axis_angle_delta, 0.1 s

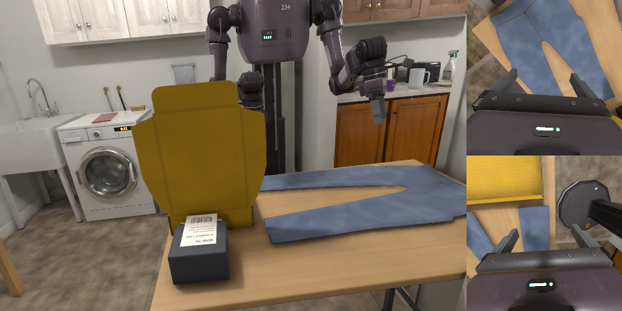R 402 -159 147, 0 0 -100, -100 0 0, 110. L 510 222 223, 20 12 -97, 77 -64 8, 110. Base. Camera 1266 -294 436, -93 6 -35, 10 99 -8

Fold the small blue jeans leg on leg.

right position: 0.0 0.0 0.0
left position: -2.4 2.0 -3.1; rotation: -0.30 0.20 0.93 16.9
base: 0.0 0.0 0.0
